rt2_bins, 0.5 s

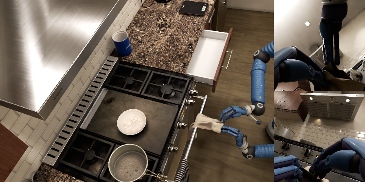R 836 -85 811, 90 3 -43, 40 -40 82, 0, tips 8 44 142, 20 38 140, 5 53 147, -11 42 138. L 858 -61 777, 61 -78 15, 17 -6 -98, 0, tips 8 -36 143, 16 -45 143, 5 -49 145, -11 -42 138. Camera 1418 565 2310, -9 -61 -79, -92 36 -17

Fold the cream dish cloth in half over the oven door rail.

0 129 129 128 128 128 128 255 128 128 128 128 128 128 128 128 128 128 128 128 129 129 128 128 128 128 255 128 128 128 128 128 128 128 128 128 128 128 128
